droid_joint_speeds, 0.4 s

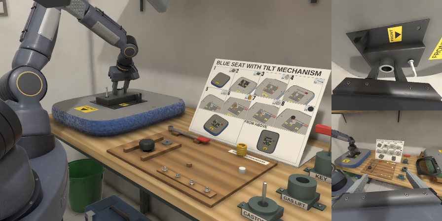R joints 28 -22 -22 100 44 95 79, 283 -345 415, 62 67 -41, 75 -66 5, 110. L joints 30 22 -2 95 -55 58 -73, 374 560 115, -15 46 -87, -95 -30 0, 38. Torso joints 428. Base. Camera 248 -724 391, 24 93 -28, 97 -25 0

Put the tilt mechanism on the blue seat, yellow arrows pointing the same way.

[0.00, 0.00, 0.00, 0.00, 0.00, 0.00, 0.00, 0.00, 0.01, 0.01, -0.01, 0.01, -0.01, -0.03, 0.01, 0.49, 0.000, 0.000, 0.000, 0.000]
